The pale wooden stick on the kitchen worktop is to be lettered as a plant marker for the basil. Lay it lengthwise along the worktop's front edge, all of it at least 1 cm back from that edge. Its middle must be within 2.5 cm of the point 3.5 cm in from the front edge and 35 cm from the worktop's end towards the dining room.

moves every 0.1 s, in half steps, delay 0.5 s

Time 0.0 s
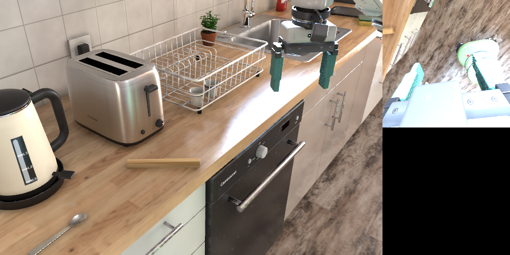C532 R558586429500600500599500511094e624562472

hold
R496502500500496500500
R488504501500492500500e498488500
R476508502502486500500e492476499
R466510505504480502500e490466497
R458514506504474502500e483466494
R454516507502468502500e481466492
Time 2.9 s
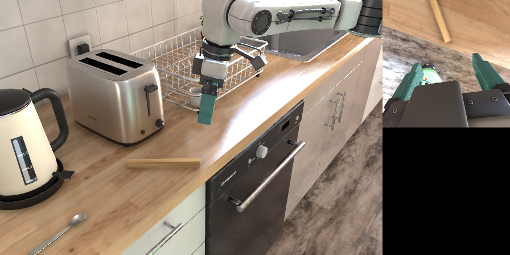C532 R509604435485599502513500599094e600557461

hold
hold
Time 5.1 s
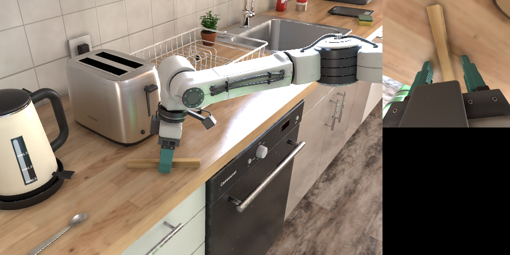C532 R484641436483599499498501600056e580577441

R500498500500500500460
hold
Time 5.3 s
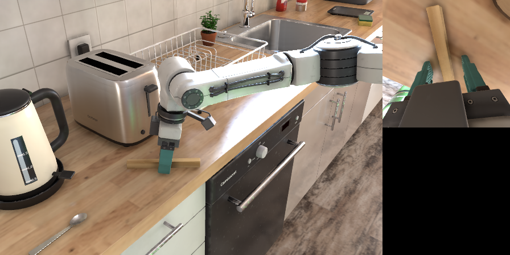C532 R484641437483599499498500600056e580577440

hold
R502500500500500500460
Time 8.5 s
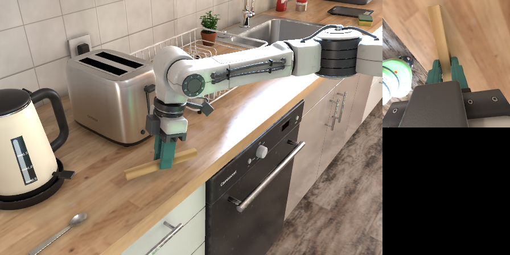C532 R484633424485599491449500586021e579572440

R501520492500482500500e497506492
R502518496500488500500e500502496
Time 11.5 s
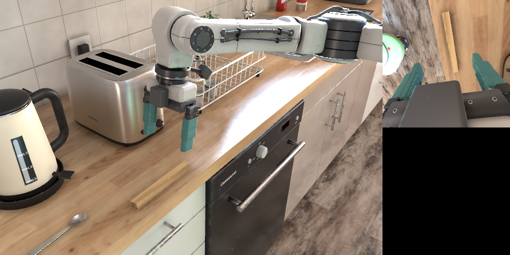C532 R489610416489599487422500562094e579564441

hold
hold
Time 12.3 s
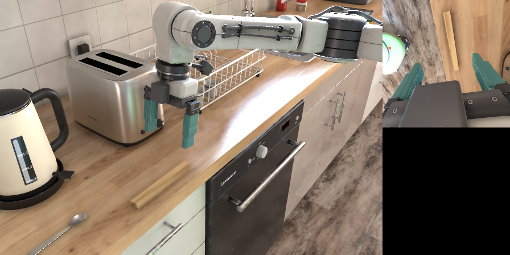C532 R489609416490599486422500562094e579564441

hold
hold
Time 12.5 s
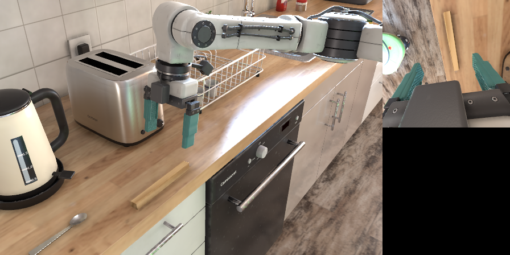C532 R489609416490599486422500562094e579564441

hold
hold
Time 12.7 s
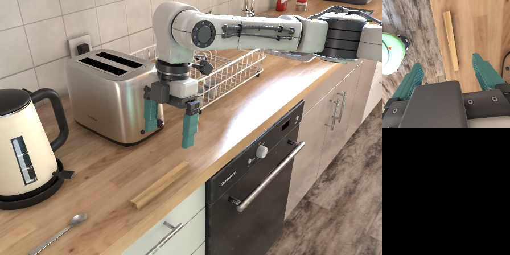C532 R489609416490599486422500562094e579564441

hold
hold
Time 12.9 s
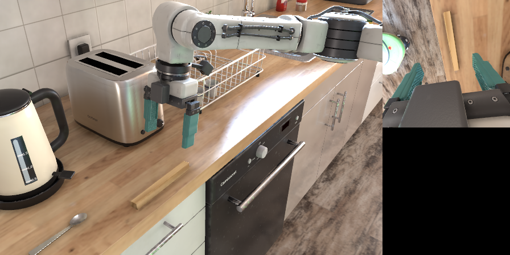C532 R489609416490599486422500562094e579564441

hold
hold
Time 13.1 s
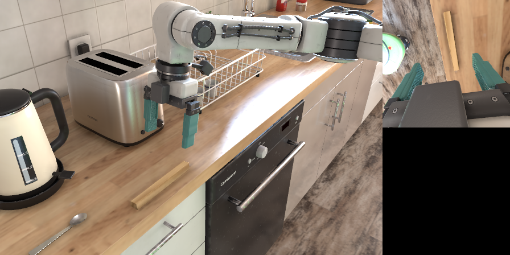C532 R489609416490599486422500562094e579564441

done
